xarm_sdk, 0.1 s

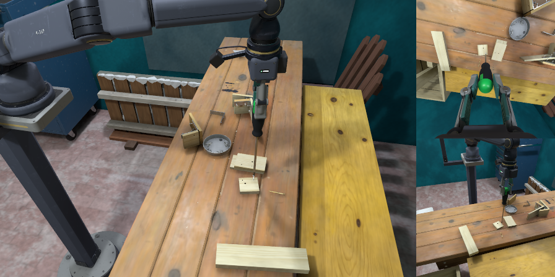R 693 50 261, 1 -1 -100, -23 97 -1, 30. Camera 732 -516 668, -21 72 -66, 97 24 -5
arm.set_servo_cartesian([692.8, 49.8, 260.7, -179.3, 0.6, -166.5])
arm.set_gripper_position(269)

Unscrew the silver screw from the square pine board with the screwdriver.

arm.set_servo_cartesian([693.4, 48.6, 260.7, -179.8, 0.4, -165.9])
arm.set_gripper_position(0)
